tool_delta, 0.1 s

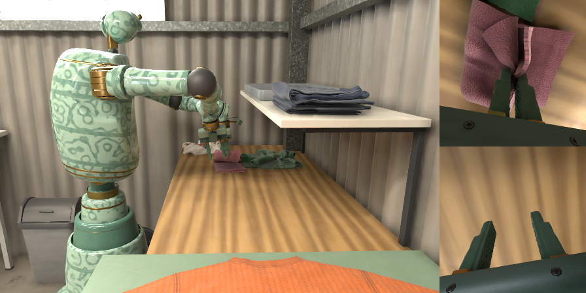R -11 350 1308, 17 97 15, 98 -17 3, 45. L 37 393 1525, 16 99 1, 17 -2 -99, 8. Base. Camera 1229, 0 23 97, 100 0 0

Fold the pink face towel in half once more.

R500500500500500500500 L497516514501501498496 B500500500
